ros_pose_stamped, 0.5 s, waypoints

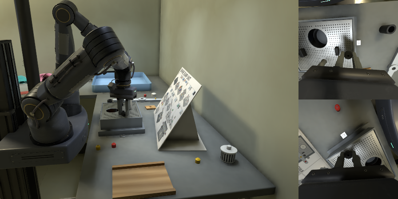R 353 -58 94, 0 1 -100, -87 49 0, 24. L 353 134 103, 0 0 -100, 14 99 0, 24. Base. Camera 309 -995 451, 16 94 -30, 99 -17 1
right_pose: {position: {x: 0.3529, y: -0.0584, z: 0.0938}, orientation: {x: -0.503, y: 0.864, z: 0.003, w: 0.002}}
right_gripper: {position: 0.0243}
left_pose: {position: {x: 0.3531, y: 0.1338, z: 0.1030}, orientation: {x: -0.072, y: -0.997, z: 0.001, w: 0.001}}
left_gripper: {position: 0.0243}
base: {forward: 0.0000, left: 0.0000, turn_left: 0.000}

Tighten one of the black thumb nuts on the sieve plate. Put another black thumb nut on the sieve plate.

right_pose: {position: {x: 0.3534, y: -0.0599, z: 0.0924}, orientation: {x: -0.506, y: 0.862, z: 0.000, w: 0.001}}
right_gripper: {position: 0.0190}
left_pose: {position: {x: 0.3554, y: 0.1327, z: 0.1003}, orientation: {x: -0.073, y: -0.997, z: 0.000, w: 0.002}}
left_gripper: {position: 0.0191}
base: {forward: -0.0001, left: -0.0001, turn_left: 0.000}
